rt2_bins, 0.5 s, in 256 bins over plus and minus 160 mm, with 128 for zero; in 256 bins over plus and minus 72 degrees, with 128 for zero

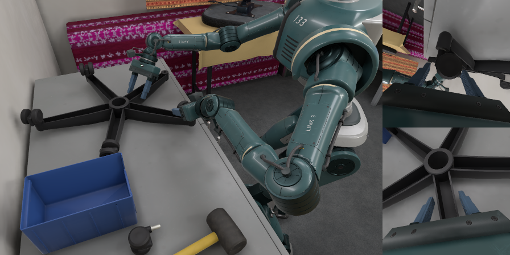R 648 14 829, 23 58 -78, 93 -38 -1, 59. L 424 133 883, 59 -61 -52, 70 71 -4, 74. Base. Camera 259 849 1436, 15 -74 -66, -98 -20 0

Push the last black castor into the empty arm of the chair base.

0 125 119 171 128 128 128 117 121 183 180 113 159 146 58 128 128 128
